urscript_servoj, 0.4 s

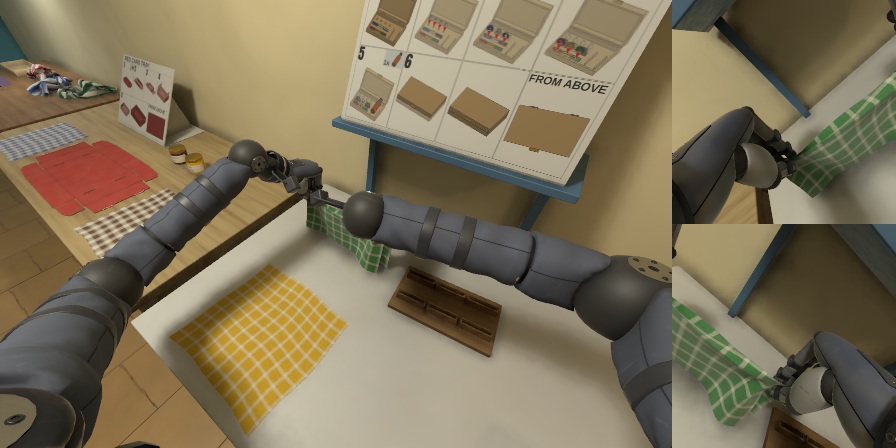R joints 81 2 -90 84 30 -93 93, 608 68 124, 24 -7 -97, 95 -19 25, 0, tips 16 35 125, 20 49 125, 4 51 124, -13 47 122, -28 49 109. L joints 49 43 -35 86 61 -58 -6, 677 263 124, 23 -9 -97, -86 45 -25, 0, tips 14 -37 124, 22 -50 126, 1 -50 126, -13 -47 122, -27 -49 109. Torso joints 649. Base. Head 18 42. Camera 130 26 567, 71 23 -67, 31 -95 0
servoj([1.4134, 0.0413, -1.5723, 1.4729, 0.5190, -1.6174, 1.6170]) # right
rq_move(255) # right
set_thumb([0.016, 0.035, 0.125]) # right
set_index([0.020, 0.049, 0.125]) # right
set_middle([0.004, 0.051, 0.124]) # right
set_ring([-0.013, 0.047, 0.122]) # right
set_little([-0.028, 0.049, 0.109]) # right
servoj([0.8555, 0.7467, -0.6119, 1.4939, 1.0589, -1.0079, -0.0965]) # left
rq_move(255) # left
set_thumb([0.014, -0.037, 0.124]) # left
set_index([0.022, -0.050, 0.126]) # left
set_middle([0.001, -0.050, 0.126]) # left
set_ring([-0.013, -0.047, 0.122]) # left
set_little([-0.027, -0.049, 0.109]) # left
set_torso([0.649])
set_base([0.000, 0.000, 0.0000])
set_head([0.3158, 0.7336])

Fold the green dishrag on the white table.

servoj([1.3828, 0.0089, -1.6677, 1.5522, 0.4158, -1.6929, 1.7413]) # right
set_thumb([0.018, 0.064, 0.112]) # right
set_index([0.019, 0.032, 0.118]) # right
set_middle([0.004, 0.045, 0.122]) # right
set_little([-0.028, 0.050, 0.109]) # right
servoj([0.6745, 0.8408, -0.5504, 1.6360, 1.0508, -0.8476, -0.0781]) # left
set_thumb([0.019, -0.066, 0.111]) # left
set_index([0.019, -0.032, 0.117]) # left
set_middle([0.004, -0.040, 0.121]) # left
set_base([0.000, 0.000, 0.0001])
